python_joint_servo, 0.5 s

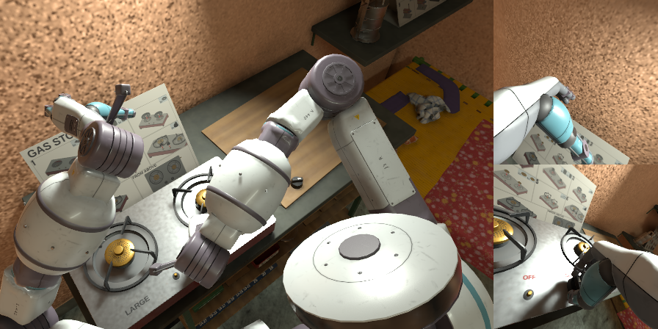R joints 153 1 -95 126 -90 103 -37, 455 160 109, -1 -6 -100, 92 -39 1, 31, tips 21 32 153, 30 83 154, 6 83 154. L joints 113 52 -33 124 42 -106 109, 738 281 412, 70 -38 -61, -55 -83 -11, 119, tips 21 13 152, 30 -130 154, 6 -130 154. Torso joints 290. Camera 64 254 1013, 52 -27 -81, -44 -90 2
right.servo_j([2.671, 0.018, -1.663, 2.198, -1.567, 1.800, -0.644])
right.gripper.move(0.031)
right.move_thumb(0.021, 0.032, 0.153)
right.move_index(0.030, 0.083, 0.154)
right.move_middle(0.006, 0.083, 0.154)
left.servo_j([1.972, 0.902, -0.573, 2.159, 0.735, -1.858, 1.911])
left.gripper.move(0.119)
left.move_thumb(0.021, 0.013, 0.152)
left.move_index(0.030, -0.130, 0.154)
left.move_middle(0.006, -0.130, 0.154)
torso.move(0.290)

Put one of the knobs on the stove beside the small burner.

right.servo_j([2.658, 0.013, -1.678, 2.204, -1.583, 1.793, -0.630])
right.gripper.move(0.016)
right.move_thumb(0.022, 0.038, 0.152)
right.move_index(0.030, 0.080, 0.153)
right.move_middle(0.006, 0.080, 0.154)
